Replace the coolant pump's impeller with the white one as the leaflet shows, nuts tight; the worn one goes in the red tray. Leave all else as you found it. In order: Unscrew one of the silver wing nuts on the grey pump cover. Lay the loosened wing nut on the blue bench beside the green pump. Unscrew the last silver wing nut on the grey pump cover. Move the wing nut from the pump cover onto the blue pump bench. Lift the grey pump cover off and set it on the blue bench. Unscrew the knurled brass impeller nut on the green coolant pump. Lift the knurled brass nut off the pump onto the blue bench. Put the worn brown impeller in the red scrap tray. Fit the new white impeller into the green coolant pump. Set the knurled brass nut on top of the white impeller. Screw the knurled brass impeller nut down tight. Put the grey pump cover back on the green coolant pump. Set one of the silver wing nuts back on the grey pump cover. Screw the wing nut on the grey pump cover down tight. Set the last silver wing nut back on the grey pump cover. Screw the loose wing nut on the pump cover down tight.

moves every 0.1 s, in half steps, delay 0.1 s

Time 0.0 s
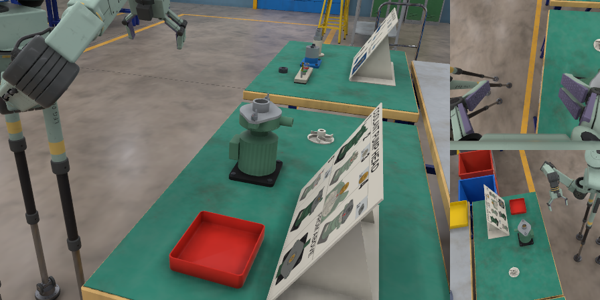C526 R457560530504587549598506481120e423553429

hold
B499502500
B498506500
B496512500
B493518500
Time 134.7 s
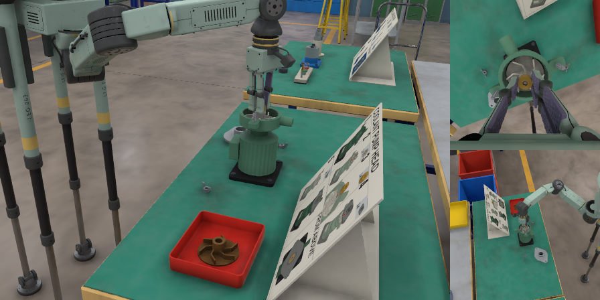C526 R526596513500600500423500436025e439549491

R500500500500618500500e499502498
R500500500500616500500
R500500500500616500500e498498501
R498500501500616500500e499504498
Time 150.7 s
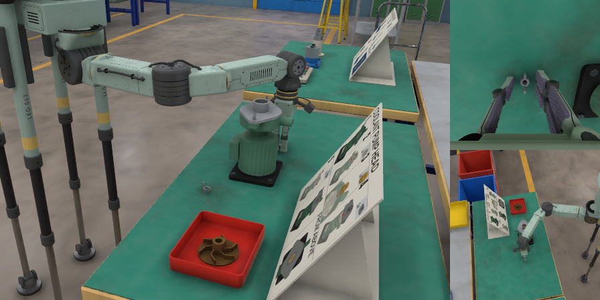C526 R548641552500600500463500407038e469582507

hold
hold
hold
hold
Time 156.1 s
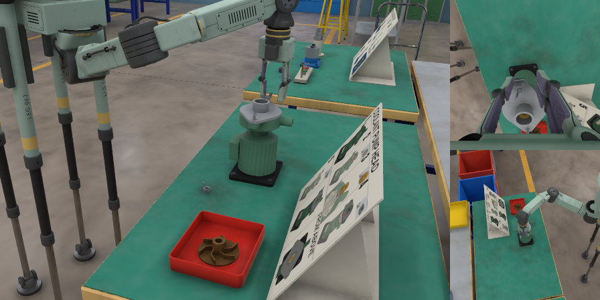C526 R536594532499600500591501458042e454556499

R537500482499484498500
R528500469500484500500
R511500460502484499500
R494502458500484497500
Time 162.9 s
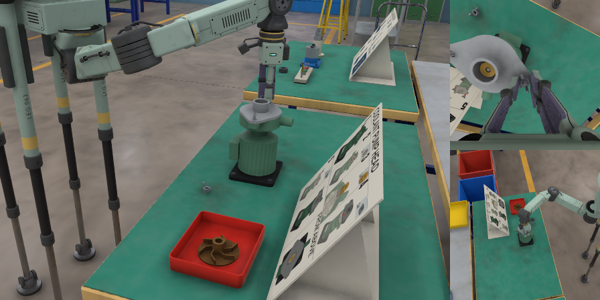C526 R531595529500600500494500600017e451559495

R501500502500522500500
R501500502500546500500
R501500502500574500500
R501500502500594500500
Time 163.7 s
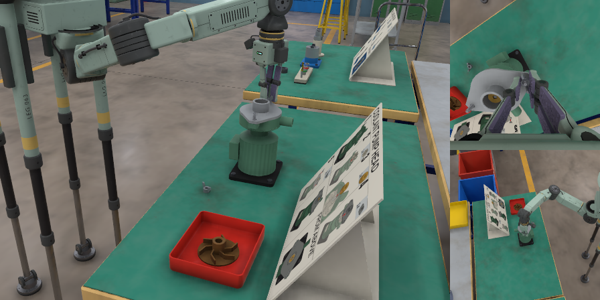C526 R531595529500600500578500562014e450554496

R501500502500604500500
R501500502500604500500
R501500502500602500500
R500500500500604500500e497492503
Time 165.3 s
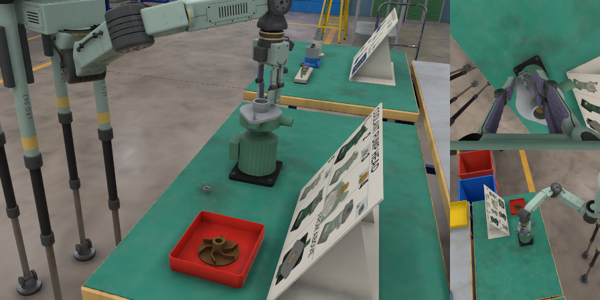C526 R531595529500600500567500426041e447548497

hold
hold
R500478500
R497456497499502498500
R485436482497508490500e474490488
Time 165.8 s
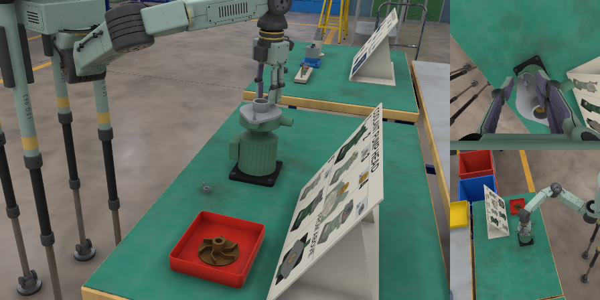C526 R531594529500600500568500426043e447547498

R471434462493518480500e442492465
R457452442490532466500e412506441
R450476437489542455500e394526429
R449492436493544448500e383544428
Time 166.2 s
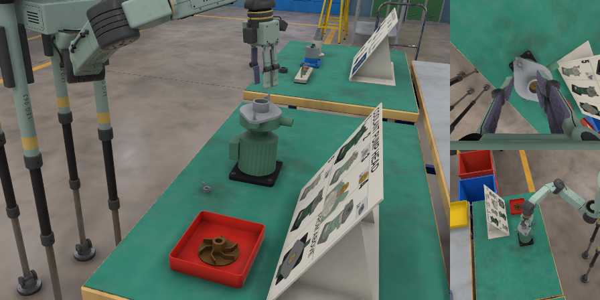C526 R525581522514599494556487418043e437545492

R453496437498542447500e379540442
R448500431501546448500e369540452
R439506426506550451500
R428520417516556460500
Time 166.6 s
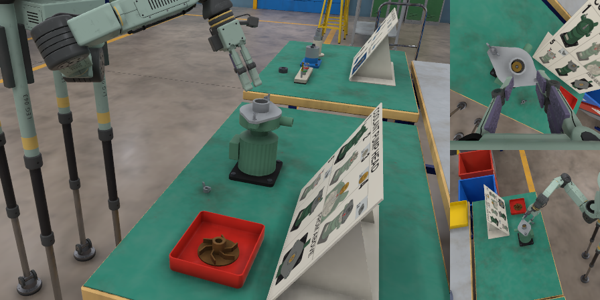C526 R514580509547586480518469407043e410554479

R427534412525560474500
R434560420534560490500e414532496
R446580438539556506500
R461588459544552521500
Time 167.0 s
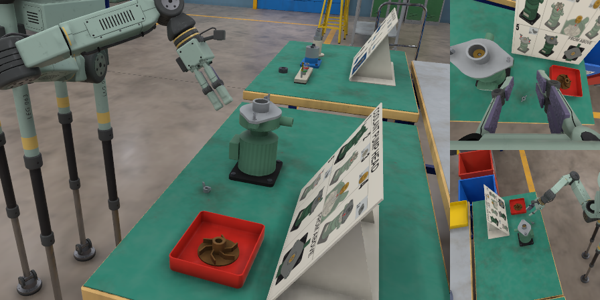C526 R499587491554579471472485405043e386563476

R475588476544548531500
R487582490539544538500
R490582498536544540500
R494584499532542538500
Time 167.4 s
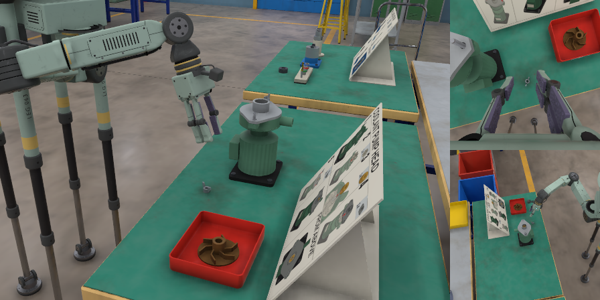C526 R493606485528595484440504420043e390566475

R496586501525536534500
R497578500516524526500
R498560501509512514500
R498536501
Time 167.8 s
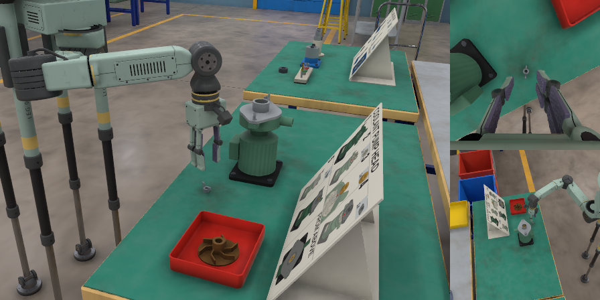C526 R492623485502600499421501439043e401570474

R500518500
R500506500
R500502500
hold
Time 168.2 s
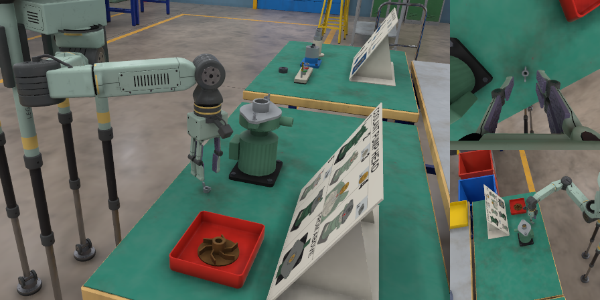C526 R492629485500600500420500440043e402573473

hold
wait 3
R500520500500502500500
R500540500500504500500
R500552500500504500500e503528497
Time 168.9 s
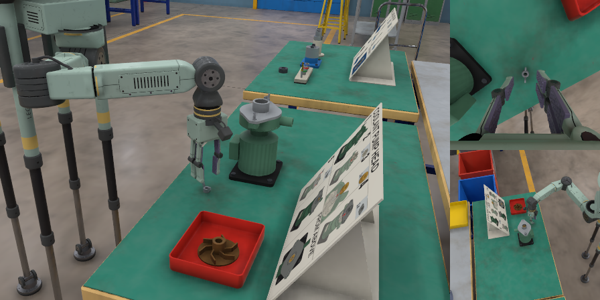C526 R492632486500600500419500441043e402573473

R500550500500504500500e500528497
R500534500e502520499
R499520498e502514499
hold
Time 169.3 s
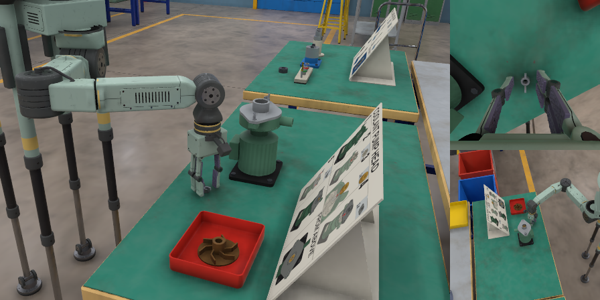C526 R492640485500600500418500443043e402578473

R500502500
hold
R500500500500500500466
hold
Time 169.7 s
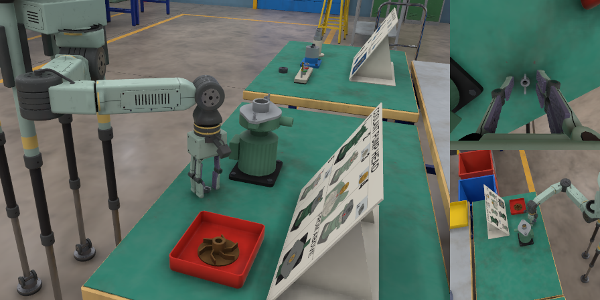C526 R492641485500600500418500443043e402579472

hold
hold
hold
hold
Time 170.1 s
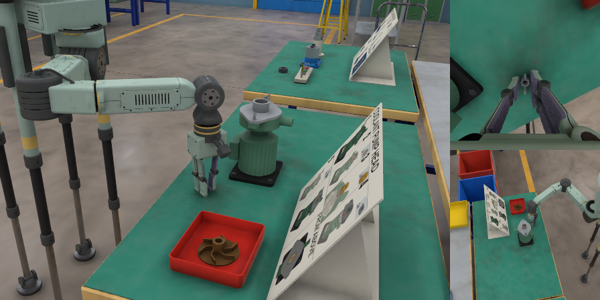C526 R492641485500600500418500443016e402579472

hold
hold
hold
hold
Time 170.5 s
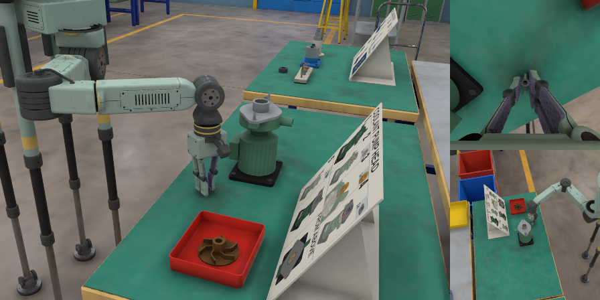C526 R492641485500600500418500443014e402579472

R500500500500500500492
hold
hold
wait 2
R500476500
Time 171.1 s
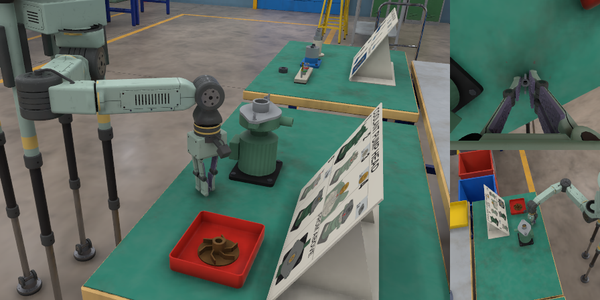C526 R492641485500600500418500443014e402579472

R500448500
R501412502498498501500
R505384503500496500500
R512372505500494500500
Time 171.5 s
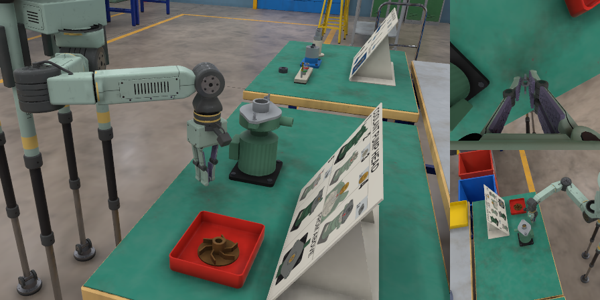C526 R492631485500600500418500442014e402574473

R519370507500494500500
R529376513500494503500
R540376516501494502500
R556386524500492500500
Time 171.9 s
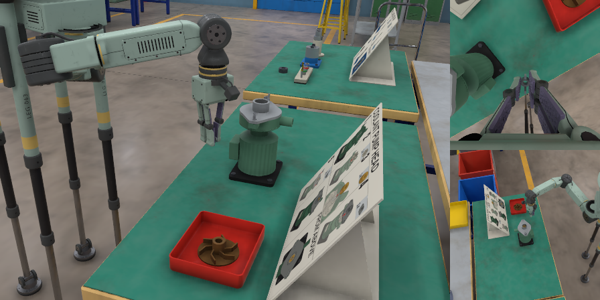C526 R496603487500600500421500439014e408560476

R572406531500492500500
R589446538500494500500
R596486540499496498500e597496539
R571524529
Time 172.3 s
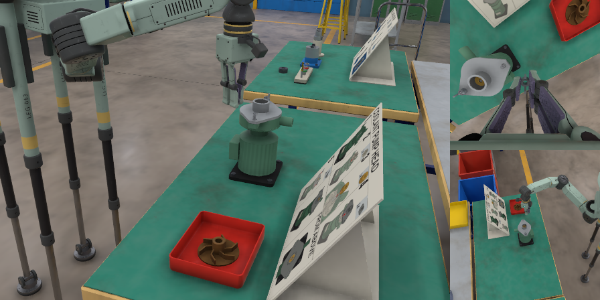C526 R510584493500600501424500435014e425550484

R538544515499498498500
R514546504
R503540500
R500528500
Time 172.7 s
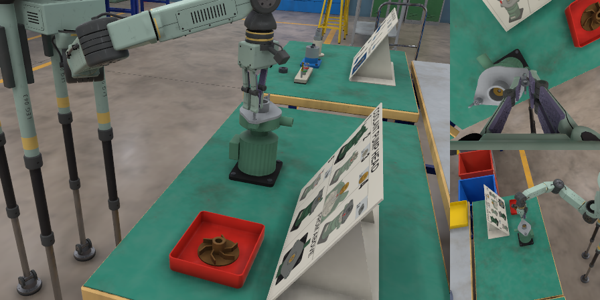C526 R520590497500600500425500433014e434554486

R500518500
hold
R500504500
hold
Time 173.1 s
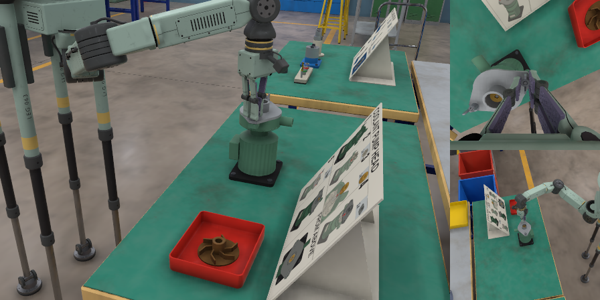C526 R520594497500600500425500434014e434555485

hold
R500504500500524500500
R500504500500550500500
R500504500500568500500
R500504500500578500500
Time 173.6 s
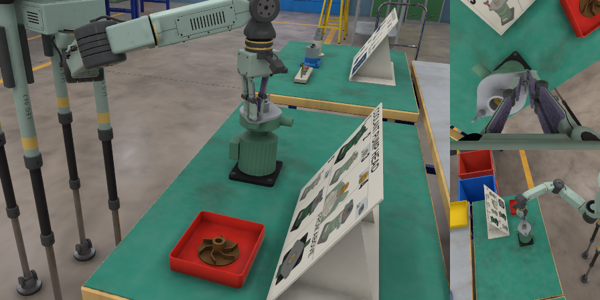C526 R520594497500600500412500452014e433555486

R500504500500584500500
R500504500500584500500
R500504500500586500500
R500504500500580500528
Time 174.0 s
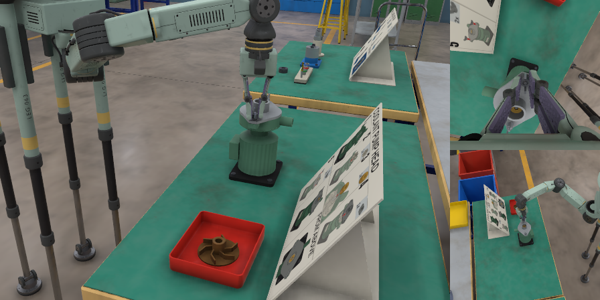C526 R520594497500600500400500510014e432551487

R498502501500552500500
R498500501500522500500
hold
hold
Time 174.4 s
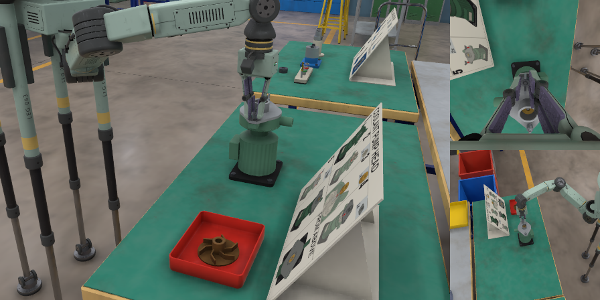C526 R520594497500600500408500540014e432549488

hold
hold
hold
hold
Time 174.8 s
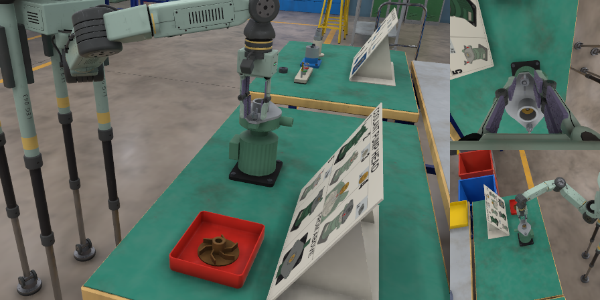C526 R520594497500600500408500540038e432549488

hold
R483500486500492500500
R467500473500486500500
R455500477501482502500e459508479
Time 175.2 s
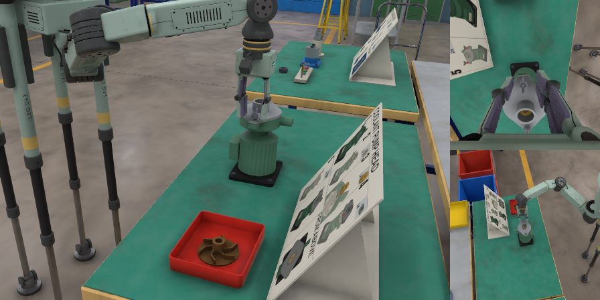C526 R518594495500600500407500537042e430549487

R455500493501482502500e461508481
R461500512500482500500
R469500526500482500500
R485500538500482500500
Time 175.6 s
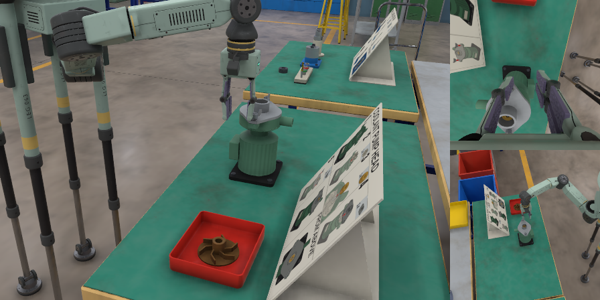C526 R509594495501600500403501524042e422550483

R502500543501482502500
R519500539501482502500
R531500528501482502500
R540502508500482500500
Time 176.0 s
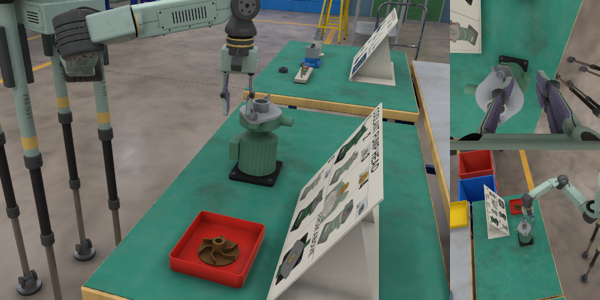C526 R511594503500600500401500511042e423549484

R542502491500482500500
R537502472500482500500
R525500458500482500500
R509500448499482498500
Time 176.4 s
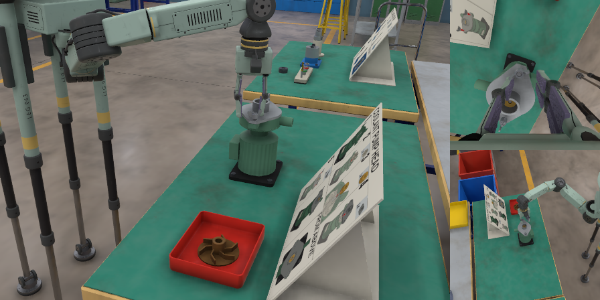C526 R518594500499600500400499498042e431551486

R492500450499482498500
R475500458499482498500
R466500471499482498500
R460500492500484500500
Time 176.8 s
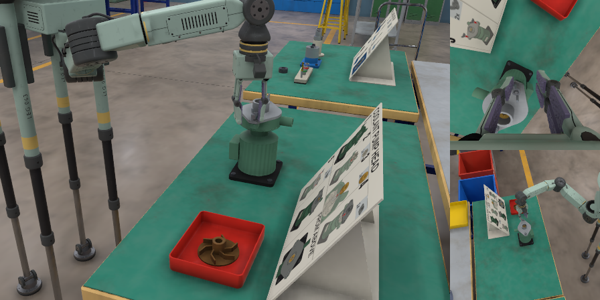C526 R516594491500600500401500484043e429553484

R458500509498484501500
R466500525498482501500
R479500538500482500500
R499500543501482502500
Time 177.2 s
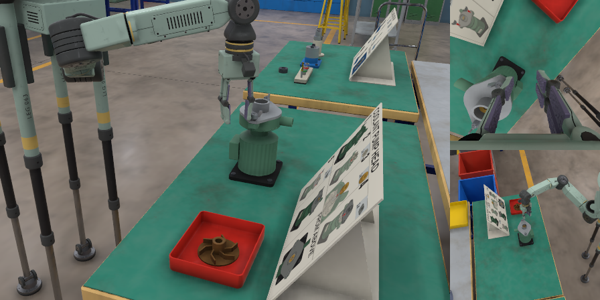C526 R509594493500600499404500472042e421553482

R518500540501482502500
R533500527501482502500
R541502512500480500500
R545500494500480500500
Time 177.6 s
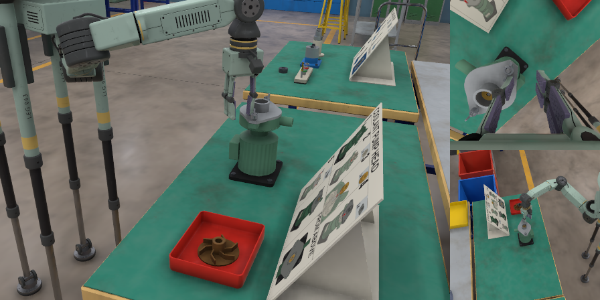C526 R513594500500600500408500460042e425553483

R542502475500482500500
R531502459500484500500
R517502452499484498500
R499500454499482498500
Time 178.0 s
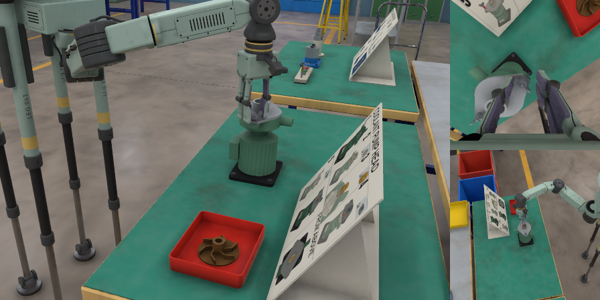C526 R520594494499600500415499448042e433554485

R481500458499482498500
R466500471500482500500
R459500488500484500500
R460500508500482500500e463508484
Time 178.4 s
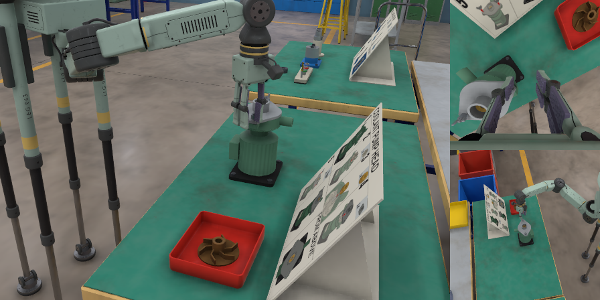C526 R516595487500600500423500437043e430556484

R466500525500482500500
R479500538500482500500
R495500541500482500500
R515500540501480502500
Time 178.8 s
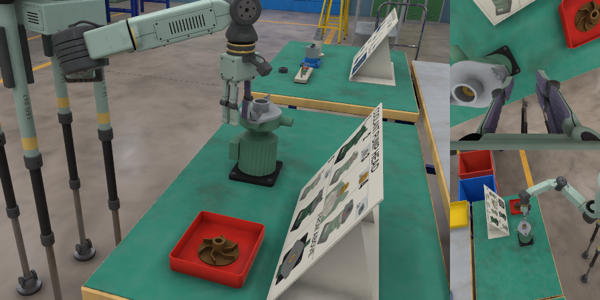C526 R510595492500600499431500427042e423557481

R533500530501482502500
R544500515500482500500
R550500500500482500500
R545502479500482500500
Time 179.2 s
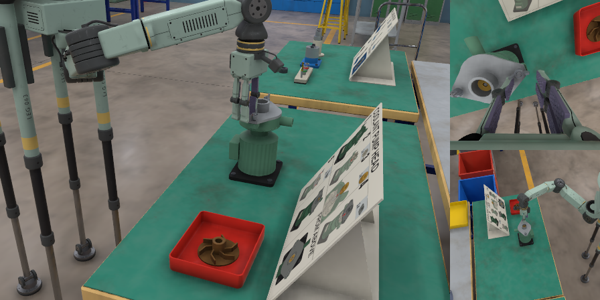C526 R517595497500600500442500419042e430557483

R537502467500482500500
R521500456500482500500
R503500453499482498500
R484500462499484498500
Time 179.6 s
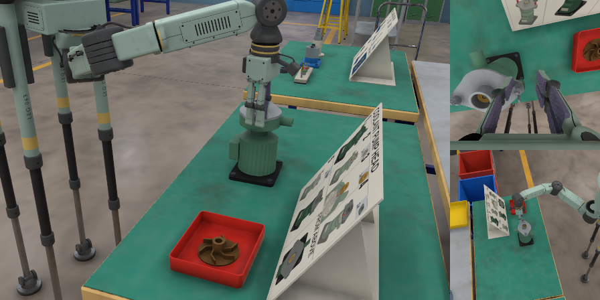C526 R523595490499600500453500411043e437558486

R470500470499484498500
R460500486500482500500
R457500505500482500500
R464500522500482500500
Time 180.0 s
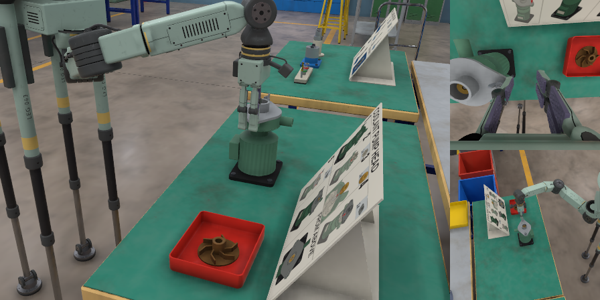C526 R517595485500600500465500406042e431558483

R477500535500482500500
R496500542501482502500
R513500541501482502500
R531500534501480502500
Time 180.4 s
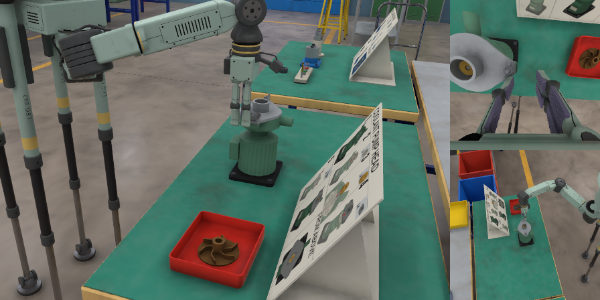C526 R513595492500600500477500403042e426559481

R545500523500482500500
R551502505500482500500
R545502491500480500500
R513500500500474500500
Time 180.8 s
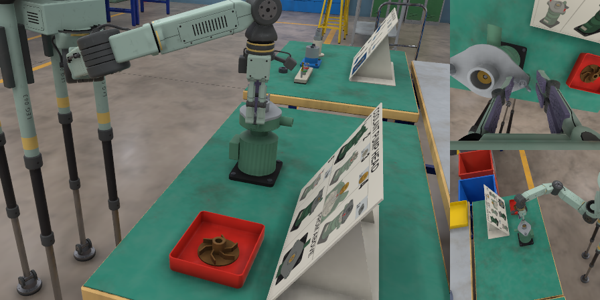C526 R522595495500600500491500400042e435559485

R482500513499470498500
R476500512499480498500e475494489
R489500506500492500500
hold
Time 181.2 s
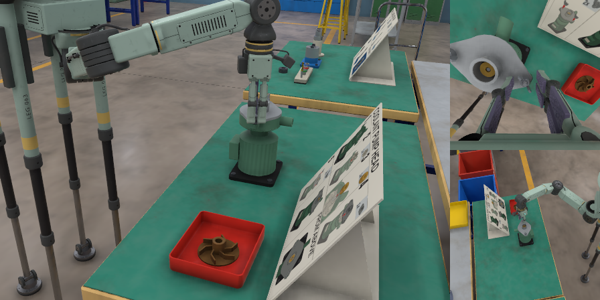C526 R520595497500600499508499400042e435559485

hold
R500500500500474500464
R500500500500450500500
R500500500500460500500
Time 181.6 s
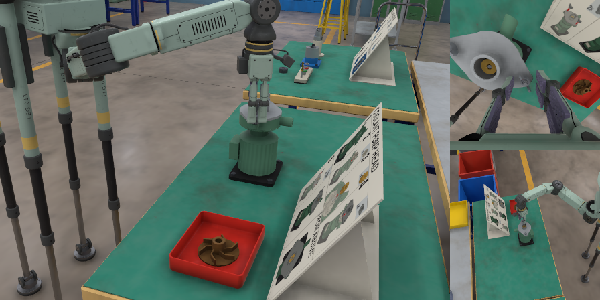C526 R520595497500600500520500402040e434559485

hold
hold
R500500500500504500500
R500500500500524500500
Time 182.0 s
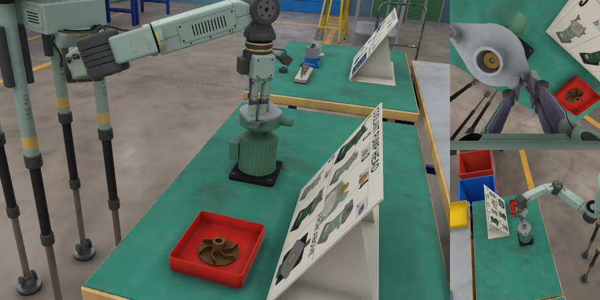C526 R520595497500600500531500405015e435559484

R500500500500548500500
R500500500500574500500
R500500500500592500500
R500500500500600500500
